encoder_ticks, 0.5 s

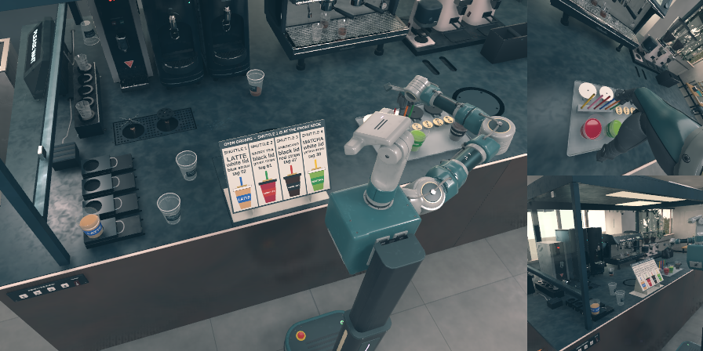R joints 116 71 -119 94 67 -63 59, 585 -437 274, 0 1 -100, 86 -51 0, 96, tips 15 -12 123, 23 106 124, 6 106 126, -10 40 66, -21 39 60. Torso joints 847. Base. Camera -513 498 1438, 61 -19 -77, -30 -95 0
3371,2860,693,3112,2806,1329,2720,96,15,-12,123,23,106,124,6,106,126,-10,40,66,-21,39,60,847,0,0,2048

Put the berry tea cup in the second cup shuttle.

3326,2855,686,3089,2777,1357,2769,96,15,-11,123,23,105,125,6,105,126,-10,40,66,-21,39,60,847,0,0,2048
